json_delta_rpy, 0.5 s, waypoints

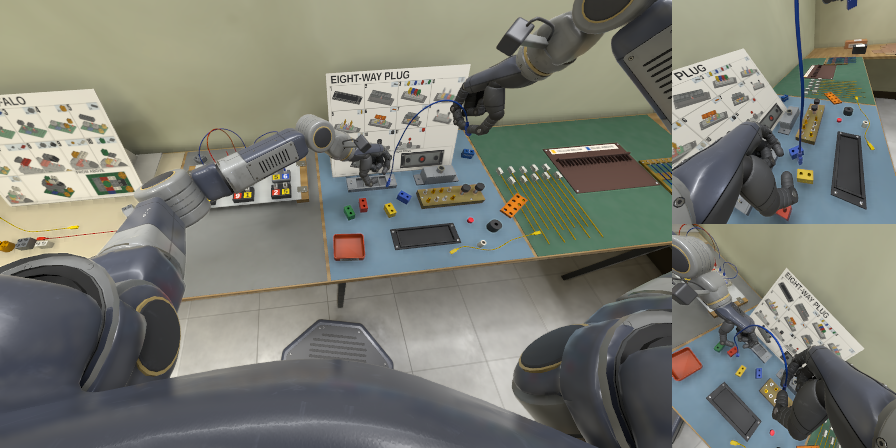R 517 -218 346, -22 -4 -97, 88 43 -22, 1, tips 18 34 106, 20 54 108, 7 45 62, -10 43 56, -22 42 51. L 538 -76 162, -25 -42 -87, -80 60 -6, 13, tips 17 -27 107, 17 -67 108, 6 -44 74, -10 -40 66, -21 -39 59. Base. Camera 101 5 665, 49 5 -87, 9 -100 0

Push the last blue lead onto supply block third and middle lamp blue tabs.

{"right": {"position": {"x": -0.1, "y": 0.0, "z": 0.2}, "grip": 0.00, "thumb": {"thumb_x": 1.2, "thumb_y": 7.1, "thumb_z": -3.1}, "index": {"index_x": 0.7, "index_y": -7.5, "index_z": -4.8}, "middle": {"middle_x": 0.0, "middle_y": -0.7, "middle_z": 0.7}, "ring": {"ring_x": -0.4, "ring_y": -0.5, "ring_z": -0.4}, "little": {"little_x": 0.4, "little_y": 0.0, "little_z": 0.0}}, "left": {"position": {"x": -16.8, "y": -24.1, "z": -0.6}, "rotation": {"roll": 0.1, "pitch": 0.1, "yaw": -1.2}, "thumb": {"thumb_x": -0.1, "thumb_y": 0.1, "thumb_z": 0.0}, "index": {"index_x": 0.6, "index_y": 0.3, "index_z": 0.0}, "middle": {"middle_x": 0.0, "middle_y": -0.1, "middle_z": 0.2}, "ring": {"ring_x": 0.0, "ring_y": 0.0, "ring_z": 0.1}, "little": {"little_x": -0.5, "little_y": -0.3, "little_z": -0.1}}}
